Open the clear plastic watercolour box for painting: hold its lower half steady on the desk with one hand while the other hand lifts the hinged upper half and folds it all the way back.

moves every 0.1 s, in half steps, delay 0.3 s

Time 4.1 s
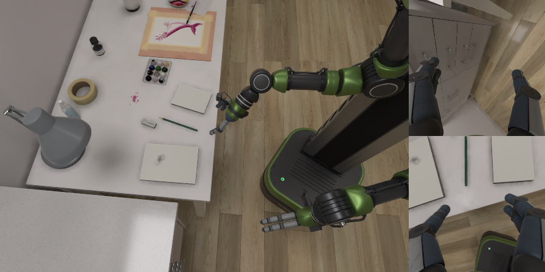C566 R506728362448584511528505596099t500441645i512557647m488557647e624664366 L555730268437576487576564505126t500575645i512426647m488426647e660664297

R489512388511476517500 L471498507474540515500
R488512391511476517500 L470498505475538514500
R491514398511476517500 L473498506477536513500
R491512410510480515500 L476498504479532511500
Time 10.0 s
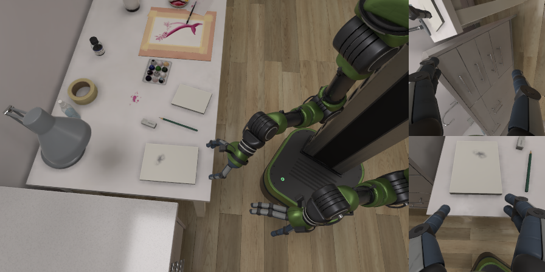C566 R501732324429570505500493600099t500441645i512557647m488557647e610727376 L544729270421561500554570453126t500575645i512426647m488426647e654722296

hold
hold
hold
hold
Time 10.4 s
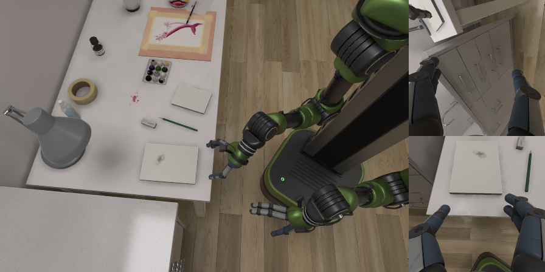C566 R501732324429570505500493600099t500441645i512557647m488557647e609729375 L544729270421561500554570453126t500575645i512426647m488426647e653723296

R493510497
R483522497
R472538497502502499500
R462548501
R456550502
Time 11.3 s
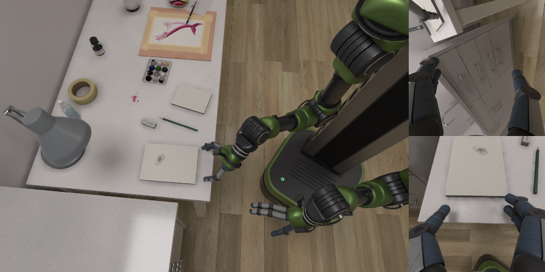C566 R495739323430571506501492600099t500441645i512557647m488557647e607730373 L544729270421561500554570453126t500575645i512426647m488426647e652724296

R447504503
R432500506
R418498506
R407498508
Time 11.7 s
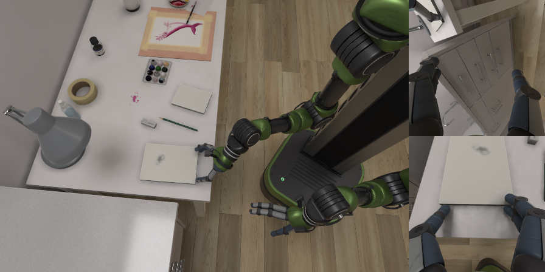C566 R488744324430571506501493600099t500441645i512557647m488558647e601731370 L544729270421561500554570453126t500575645i512426647m488426647e652724296

R403498509
R400498508
R400496508
R400496508
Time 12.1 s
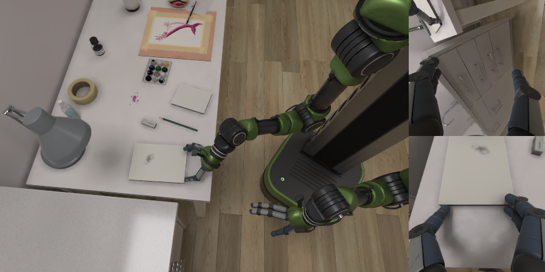C566 R477744324430571505500493600099t500441645i512557647m488558647e593731367 L544729270421561500554570453126t500575645i512426647m488426647e652724296

R407496508
R419496508
R432496506
R451498506
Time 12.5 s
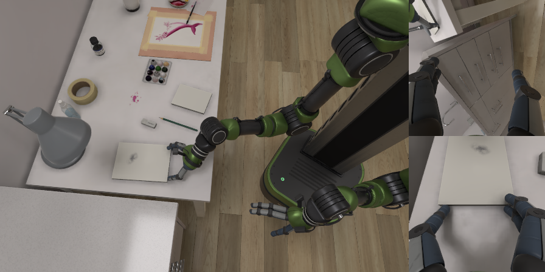C566 R461744326430571506500493600100t500441645i512557647m488558647e579729363 L544729270421561500554570453126t500575645i512426647m488426647e653724296

R466498503
R482498502
hold
hold
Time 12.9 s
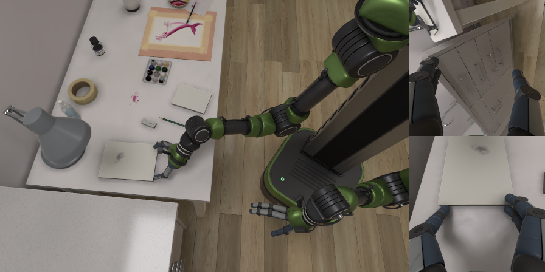C566 R448744327430571506501493600100t500441645i512557647m488558647e568726361 L544729270421561500554570453126t500575645i512426647m488426647e653724296

hold
hold
R506488501t500492500i500509500m500509500 L501498502498504501500
R509478506t500487501i500513501m500513501 L500498500497508502500
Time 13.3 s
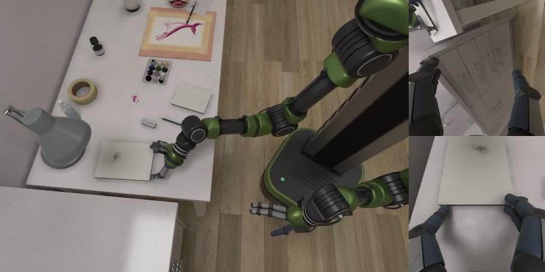C566 R446744327430571505500493600100t500441645i512557647m488558647e567725361 L544729270421561500554570453126t500575645i512426647m488426647e653724296

R515462523500502500500 L497498502494516502500
R520450545500504500500t500491500i500509500m500509500 L495498503491524504500
R521446572500506500500i500505499 L494498506487534506500
R518448593500506500500m500503499 L493498507484540508500
R514458610500506500500 L490496507481542508500
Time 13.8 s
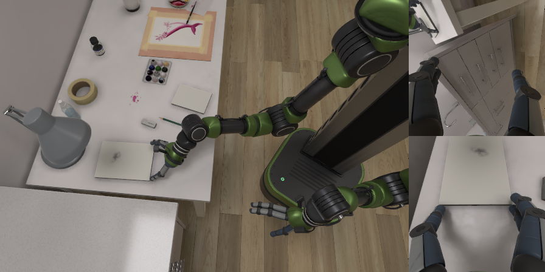C566 R447741328429571506501493600125t500428646i512570647m488570647e567726362 L543729271421561503551569449126t500575645i512426647m488426647e653724296

R513466618500506500500 L488496508481542508500
R510474622500506500500 L487496509481544508500
R508478626500506500500 L487496509482544509500
R505482625 L487496509482544509500
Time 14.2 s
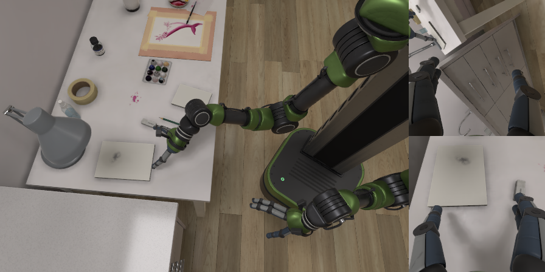C566 R450734341430571507503493600126t500425646i512574647m488574647e568726365 L542729272420559513539566436126t500575645i512426647m488426647e654725295

R504484627500504500500 L487496509482544509500
R504488627500504500500 L486496512481544508500
R504490627500504500500 L484494513481544508500
R502494628500506500500 L482494512482542509500
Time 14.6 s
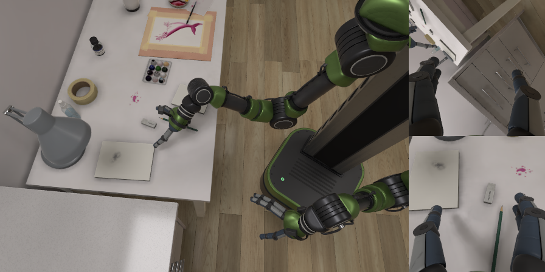C566 R451730360430571509506493600126t500425646i512574647m488574646e569726370 L540729273423558526519561423126t500575645i512426647m488426647e654724294

R502496628 L482496512482542509500
R499498627500504500500 L482496512480542510500
R499498627498504501500 L480494513480544510500
R499502627500504500500 L481494515480544510500
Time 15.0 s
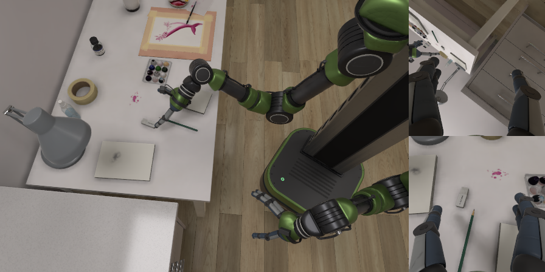C566 R451729382430571511509493599126t500425646i512574646m488574646e567725377 L537728276429558540494552415126t500575645i512426647m488426647e652723293

R499502627500504500500 L479494516482544509500
R499504627500504500500 L479494516482544509500
R498506625500504500500 L478494517482542509500
R499508615500504500500 L479494516482540509500
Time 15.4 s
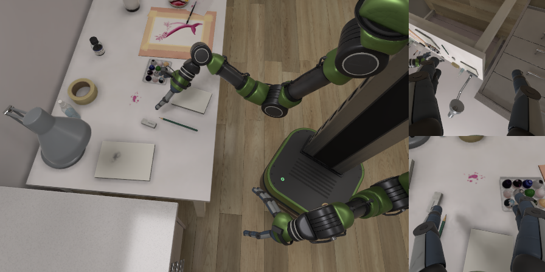C566 R450729400430571511510494599126t500425646i512574646m488574646e564724382 L534728278435559549474543413126t500575645i512426647m488426647e649722291

R498506604500504500500 L481494515484534508500
R499504579 L486496512487526506500
R501504557 L491496508492518505500
R502502532500502500500 L496498505495512503500
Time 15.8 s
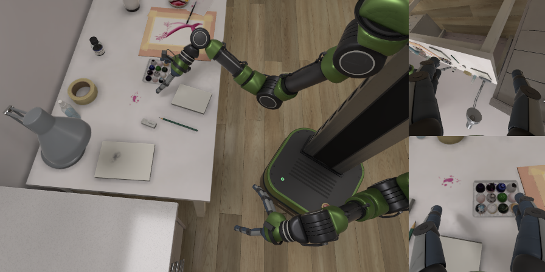C566 R450731419431571513512494599126t500425646i512574646m488574646e561721390 L530727281445561557452533418126t500575645i512426647m488426647e645720289

hold
R502498506
L502498499500500500500
hold
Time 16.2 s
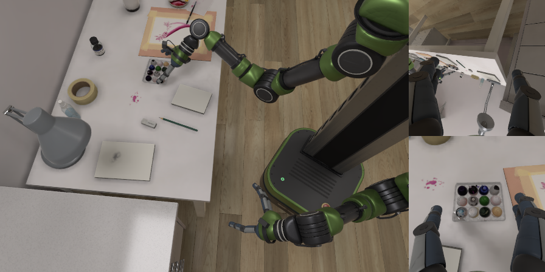C566 R449732430431571513513494599126t500425646i512574646m488574646e558718395 L528727282451563560441527424126t500575645i512426647m488426647e642718289

hold
Rt500498499i500501499m500501499
Rt500491495i500509496m500509496
Rt500481488i500519489m500519489
Rt500476484i500525485m500525485
Rt500479485i500521485m500521485
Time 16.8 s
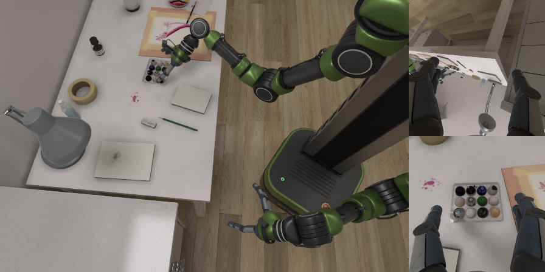C566 R449732431431571514514494599126t500424645i512574646m488574646e558718395 L528727282451563560441527424126t500575645i512426647m488426647e642718288

Ri500513490m500513490
hold
hold
hold
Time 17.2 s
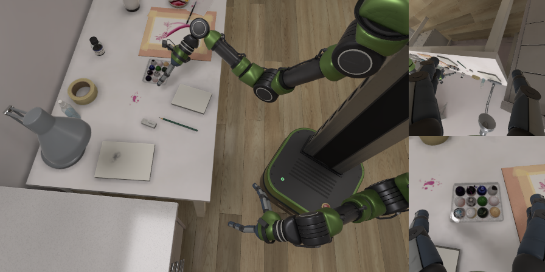C566 R449732431431571514514494599126t500400630i512599632m488599632e558718395 L528727282451563560441527424126t500575645i512426647m488426647e642718288

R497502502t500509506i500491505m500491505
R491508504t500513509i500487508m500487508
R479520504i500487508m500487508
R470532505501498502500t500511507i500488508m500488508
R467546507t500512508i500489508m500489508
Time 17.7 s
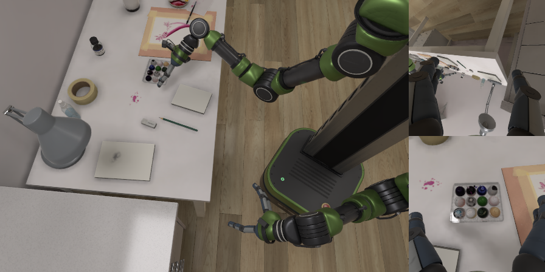C566 R449732431431571514514494599126t500403632i512595633m488595633e558718395 L528727282451563560441527424126t500575645i512426647m488426647e642718288

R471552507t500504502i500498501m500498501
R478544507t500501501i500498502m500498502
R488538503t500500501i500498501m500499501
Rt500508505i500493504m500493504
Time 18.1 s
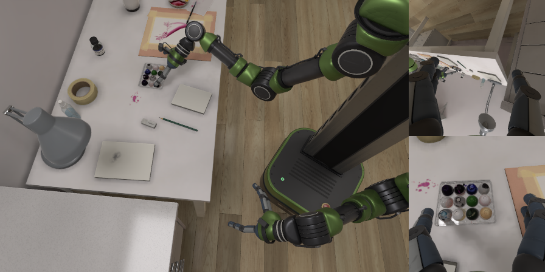C566 R444738432431571513513494599126t500415639i512584641m488584641e556717396 L528727282451563560441527424126t500575645i512426647m488426647e642718288

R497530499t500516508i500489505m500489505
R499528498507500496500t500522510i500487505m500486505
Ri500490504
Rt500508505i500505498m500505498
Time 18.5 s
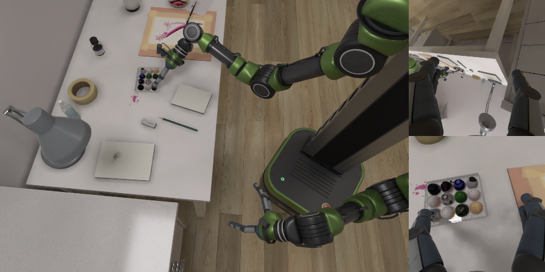C566 R442740432429570510512499599126t500410636i512579643m488579643e554715398 L528727282451563560441526424126t500575645i512426647m488426647e642718288

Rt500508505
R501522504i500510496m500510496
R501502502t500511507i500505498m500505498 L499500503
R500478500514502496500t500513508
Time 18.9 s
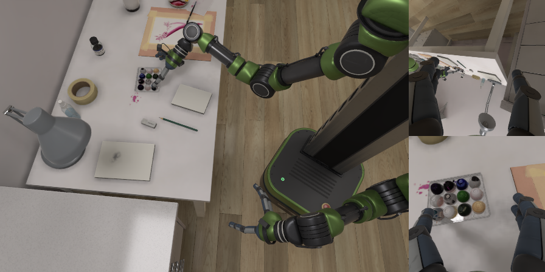C566 R442740432429570508511500599126t500411637i512576645m488576645e554715398 L528727282451563560441526424126t500575645i512426647m488426647e642718288

R500462500514496496500t500515509
R497454499511490498500t500514507
R484460479509484499500
R467474457506482501500t500498499
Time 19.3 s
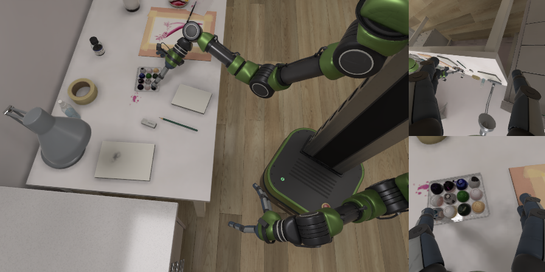C566 R441738432430571510511498599126t500418642i512581643m488581643e553715398 L528727282451563560441527424126t500575645i512426647m488426647e642718288

R456500443503480501500t500493496
R455522441501482502500t500492496
R467540460500486500500
R479546475
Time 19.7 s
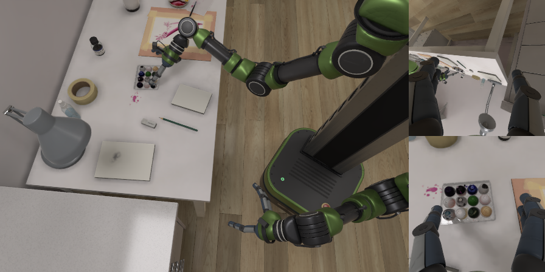C566 R437734427430571506502494600126t500423644i512581643m488581642e549712398 L528727282451563560441526424126t500575645i512426647m488426647e642718289

R493542490
R499534496
hold
hold
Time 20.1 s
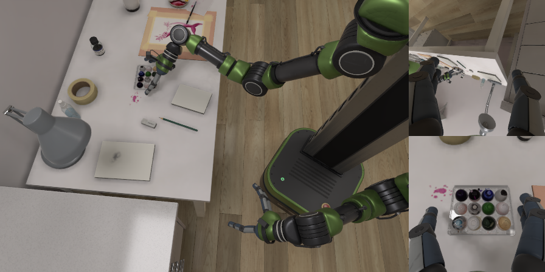C566 R433740422430571501496494600126t500418642i512581643m488581642e546711397 L528727282451563560441527424126t500575645i512426647m488426647e642718288

R503502501
R503500501
hold
hold
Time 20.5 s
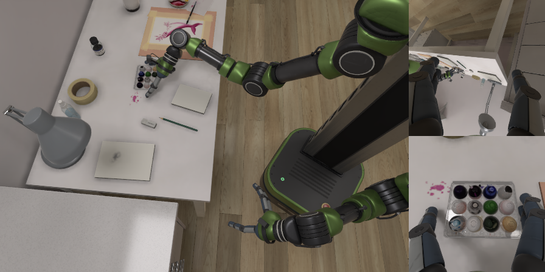C566 R432743422430571501496494600126t500418642i512581643m488581642e547711397 L528727282451563560441527424126t500575645i512426647m488426647e642718288

R501498504500502500500t500505503i500495503m500495503
R498498511t500513504i500487504m500487504
R495500515500504500500t500513504i500487504
R494500516500504500500t500511502i500489502m500493502
Rt500501500i500494500m500506498
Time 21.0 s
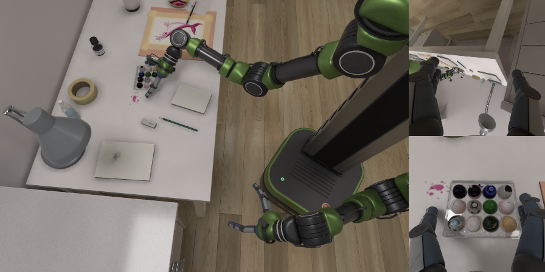C566 R432743422430571502496494600126t500420643i512579644m488580643e547711397 L528727282451563560441527424126t500575645i512426647m488426647e642718288

Rt500501500i500499500m500496501
Rt500508503i500495502m500489504
Rt500517504i500489503m500483504
Rt500522505i500484504m500482505
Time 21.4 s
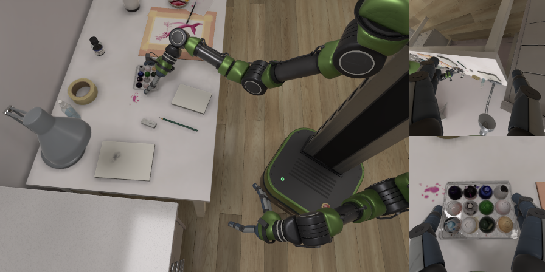C566 R431744424430571503498494600126t500429645i512569646m488575645e546710398 L528727282451563560441527424126t500575645i512426647m488426647e642718288

R503498501
Rt500520504i500484503m500482504
hold
R503498501m500481504
R503492501
R503482501
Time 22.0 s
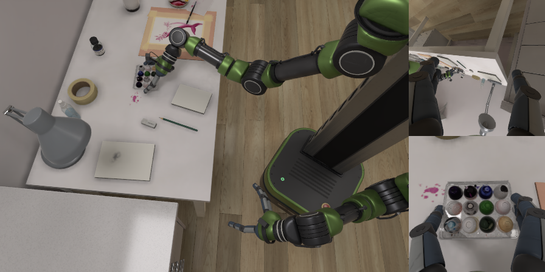C566 R431743424430571503498494600121t500432646i512568647m488572646e545710398 L528727282451563560441527424126t500575645i512426647m488426647e642718288

R503470498
R506458494
R510452486
R514452481500498500500i500492502m500479505
R513464484t500513500i500494500m500485502
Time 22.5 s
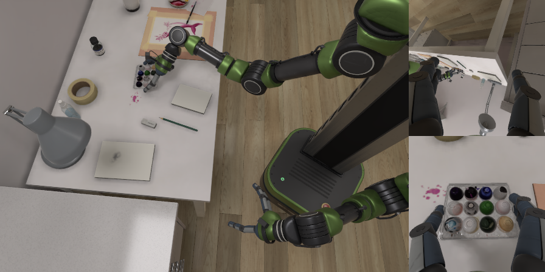C566 R431741424430571503498494600118t500433646i512563648m488572646e545710398 L528727282451563560441527424126t500575645i512426647m488426647e642718288

Rt500506499
Rt500485496i500511497m500510497
R503496498
hold
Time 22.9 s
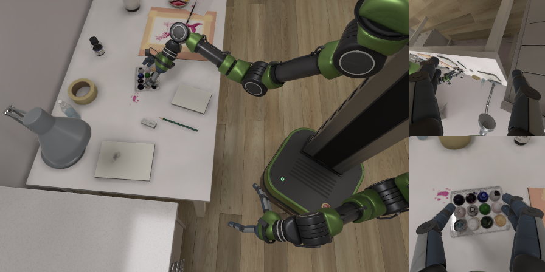C566 R433734422430571503498494600084t500452649i512552650m488553650e546710397 L528727282451563560441527424126t500575645i512426647m488426647e642718288

hold
R499498503500496500500t500497499i500503499m500503499
R499500506500492500500t500489500i500510500m500511500
R495500508501488502500t500485497i500516497m500516497
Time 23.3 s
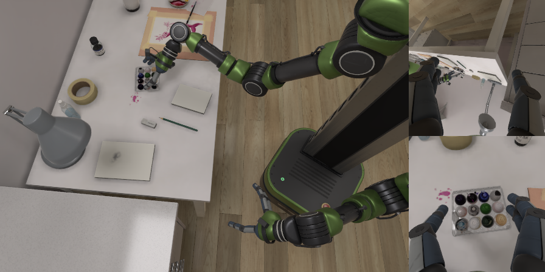C566 R433734421430571502497494600110t500436646i512563647m488563647e546711397 L528727282451563560441527424126t500575645i512426647m488426647e642718288

R495502508499486503500t500487497
R494502509499486503500t500493497i500507497
R495504508498486501500
R497508507m500501499
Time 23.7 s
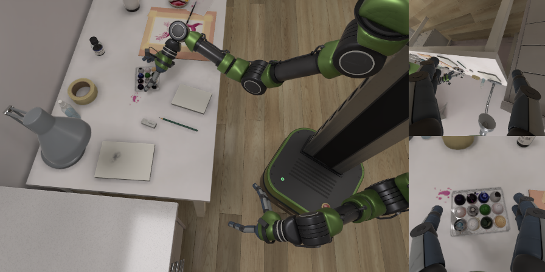C566 R432734422430571500493494600126t500424644i512575646m488575646e545709398 L528727282451563560441527424126t500575645i512426647m488426647e642718288

R498516504500494500500
R498528501
R500534500
R502534499
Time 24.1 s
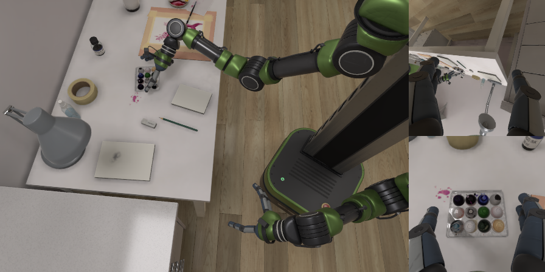C566 R431736423430571494486495599126t500420642i512579644m488579644e543706401 L528727282451563560441527424126t500575645i512426647m488426647e642718288

R503532501
R503526501
R503518501
R503510501
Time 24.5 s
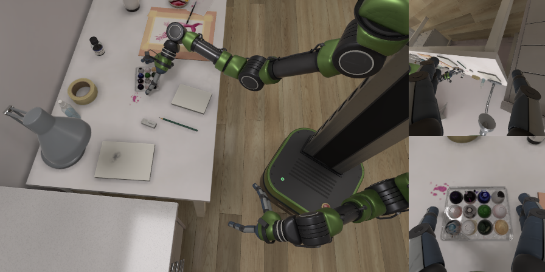C566 R431741423429571494486494599126t500420642i512579643m488579644e543706401 L528727282451563560441527424126t500575645i512426647m488426647e642718288

hold
hold
hold
hold
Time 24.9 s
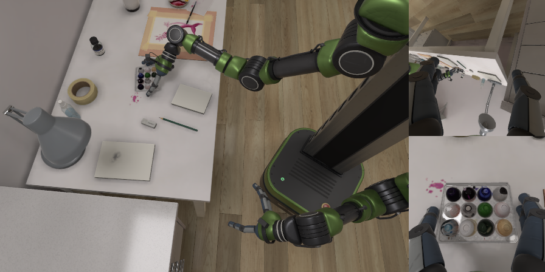C566 R431744423429571494486494599126t500420642i512579643m488579644e543707401 L528727282451563560441527424126t500575645i512426647m488426647e642718288

Rt500506503i500492503m500492503
R500496500t500510503i500489503m500488503
hold
Rt500495498i500492501m500495501
Rt500503502i500498501
Rt500513504i500493502m500491503
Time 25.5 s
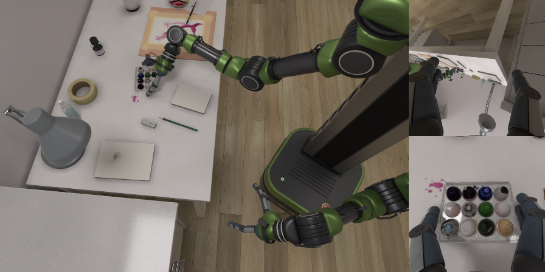C566 R431744423430571494486494599126t500424644i512574645m488574645e543707401 L528727282451563560441527424126t500575645i512426647m488426647e642718288

Rt500527507i500489504m500486504
Rt500530506i500481504m500480505
Rt500526505i500481504m500477505
Ri500480504m500474505
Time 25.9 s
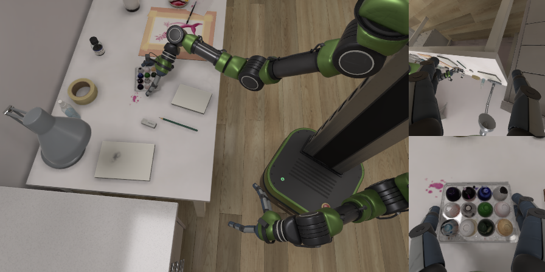C566 R431744423429571494486494599126t500427645i512569647m488571646e543706401 L528727282451563560441527424126t500575645i512426647m488426647e642718288

Rt500523504
R503498501
R503494501
R503490501
R502484499
R502478499
R502474499
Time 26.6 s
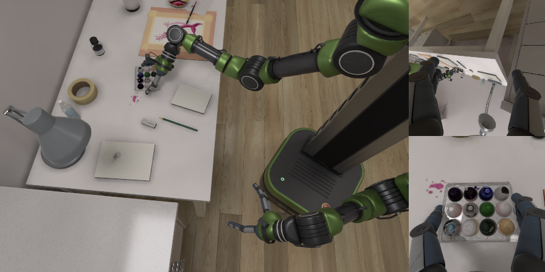C566 R431744423430571494486495599121t500432646i512569647m488572646e543706401 L528727282451563560441527424126t500575645i512426647m488426647e642718288

R503478501
hold
hold
hold
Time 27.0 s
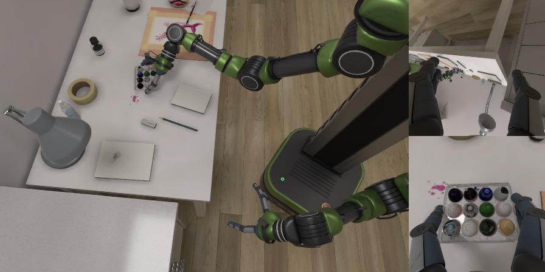C566 R431741423430571494486494599121t500432646i512568647m488572646e542706401 L528727282451563560441527424126t500575645i512426647m488426647e642718288

hold
R505488497500498500500t500522504m500473505
R509478492500494500500 L501498502498502501500
R522468471500490500500 L499498503497506502500
R537464450500486500500 L496496505497508502500
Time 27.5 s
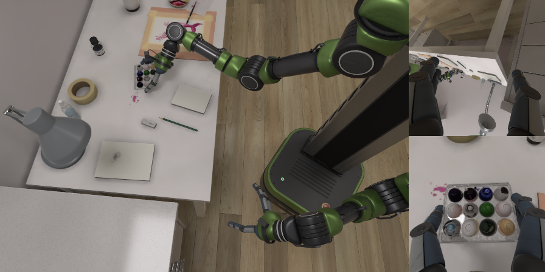C566 R431740423430571494486494599121t500432646i512568647m488572646e542706401 L528727282451563560441527424126t500575645i512426647m488426647e642718288

R553468425500484500500 L496496505495512503500
R566472407500482500500 L494496506495512503500
R574478394500482500500 L494496506493514504500
R576484390500484500500 L493498507492514503500
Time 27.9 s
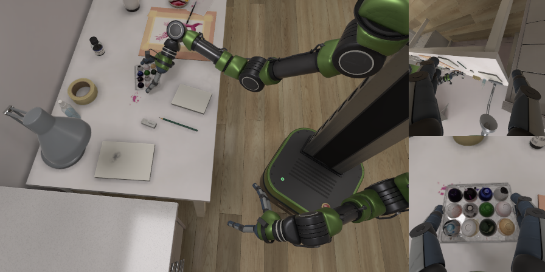C566 R433737420430571491482494598121t500431646i512568647m488571646e544708399 L528727282452564560439525425126t500575645i512426647m488426647e642718288

R578490389500486500500 L493498507492514503500
R578492389498486501500 L493496507495516503500
R578494389498486501500 L493496507493516504500
R578494389498486501500 L493496507493514504500
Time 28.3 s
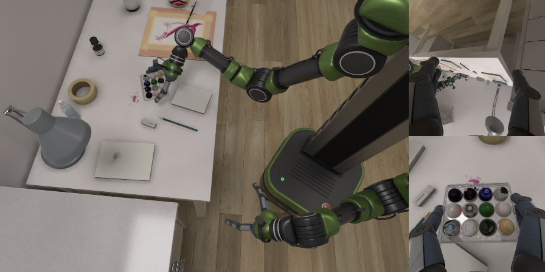C566 R445733402431571485472494596121t500431646i512568647m488571646e554718390 L526727283456565562433521429126t500575645i512426647m488426647e639716288

R578496389500488500500 L494496509493514504500
R578498389500488500500 L494496509493514504500
R578498389500488500500 L494496509492514503500
R578500389498486501500 L493496507492514503500
